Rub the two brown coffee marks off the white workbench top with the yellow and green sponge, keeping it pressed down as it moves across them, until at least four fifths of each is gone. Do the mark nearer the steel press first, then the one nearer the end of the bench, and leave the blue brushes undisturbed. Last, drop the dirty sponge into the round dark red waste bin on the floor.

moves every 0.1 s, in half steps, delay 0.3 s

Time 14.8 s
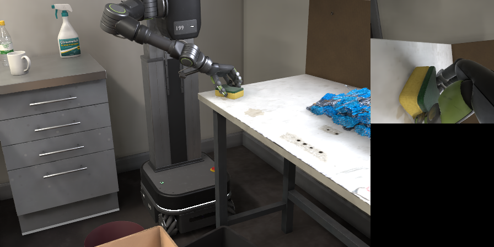C522 R537627649547581465569491572049t515514614i525579614m507580615r489574611l472575599e432555651

R521440513
R510452506
hold
hold
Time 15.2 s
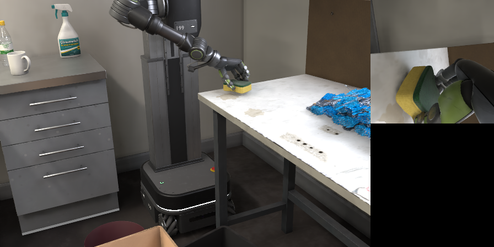C522 R544623655547581465569491572049t516514614i525579614m507580615r489574611l472575599e442546648

hold
hold
hold
R502498501
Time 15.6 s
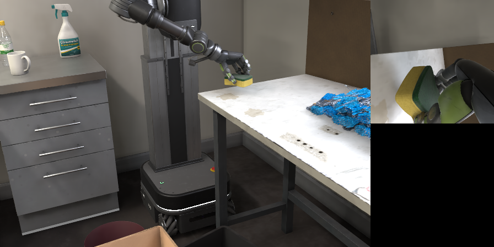C522 R545617656547581465569491572049t516514614i525579614m507580615r489574611l472575599e443541649

R503498500
hold
hold
hold
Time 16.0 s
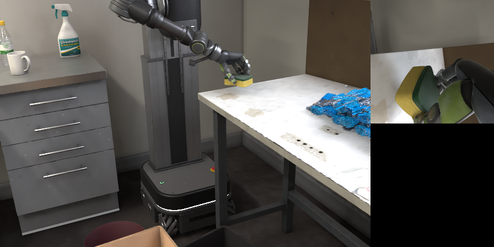C522 R545617655547581465569491572049t516514614i525579614m507580615r489574611l472575599e443541649

R482486484500508500500
R462472464499518502500
R437466444497528503500
R421472438497534503500
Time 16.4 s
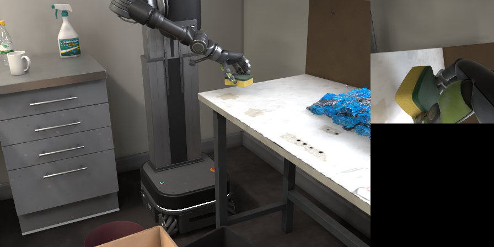C522 R545617655547581465569491572049t516514614i525579614m507580615r489574611l472575599e443542649

R411486438497538503500
R404502440497540503500
R403518444499538504500e474458536
R402532448499538504500e476474527
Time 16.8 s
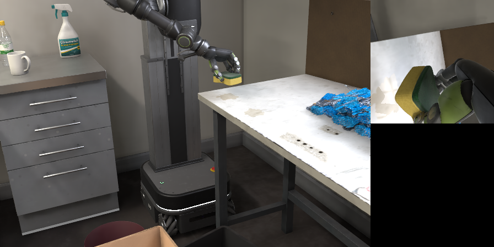C522 R532611643538581455582493557049t516514614i525579614m507580615r489574611l472575599e434532654

R402544454498536506500e484486518
R404550458498534506500e488494511
R407556463498532506500e492506503
R408562465498532506500
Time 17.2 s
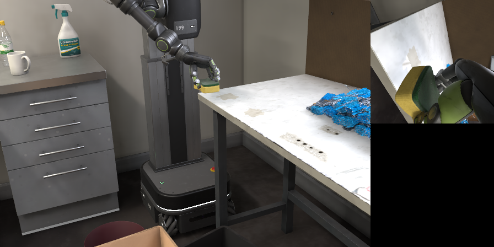C522 R511616632524581447594494533049t516514614i525579614m507580615r489574611l472575599e427524661

R409568468499532504500
R410570469499530504500
R413572472500530506500
R416574471500530506500
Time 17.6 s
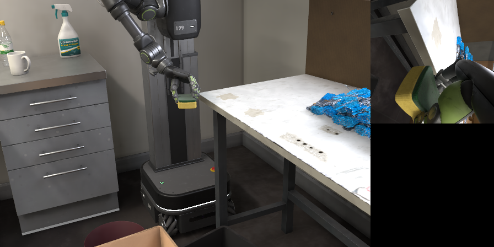C522 R492628624509581442599497511049t516514614i525579614m507580615r489574611l472575599e423525663

R417574473499530504500
R417576473500528503500
R419576474500528503500
R420576472500530503500
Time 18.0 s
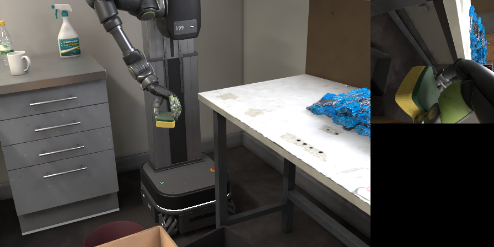C522 R474643618494581442600500490049t516514614i525579614m507580615r489574611l472575599e420534661

R423576472502530504500e510556485
R424578471502530504500
R426578469500530503500
R424578468500530503500
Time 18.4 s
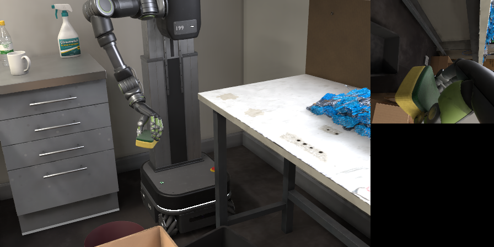C522 R457659612481581445595502470049t516514614i525579614m507580615r489574611l472575599e417547660

R424578465502532504500
R427576462502534504500
R429574456503536503500
R433570455503536503500
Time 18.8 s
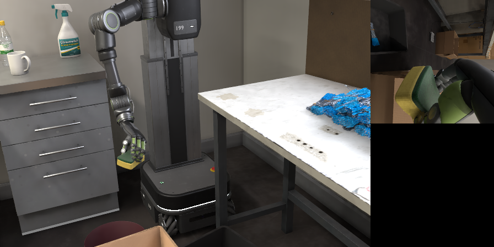C522 R440676605468581451587505450049t516514614i525579614m507580615r489574611l472575599e421560657

R443558455502534501500
R456544462502530501500
R477524477
hold
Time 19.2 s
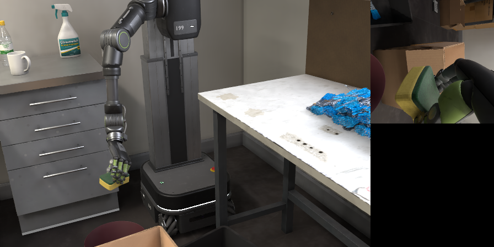C522 R424691597455581463571508430049t516514614i525579614m507580615r489574611l472575599e430576657

R503498500499502502500
hold
R503498500
hold
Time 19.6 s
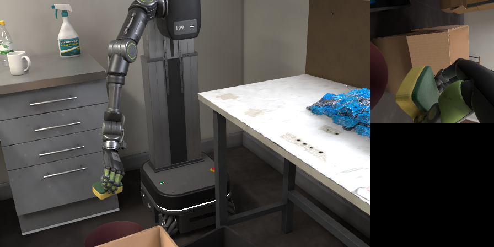C522 R419696593451581469564509424049t516514614i525579614m507580615r489574611l472575599e435587661

hold
R502500501
R502508501e503510500
R502522501e501522498
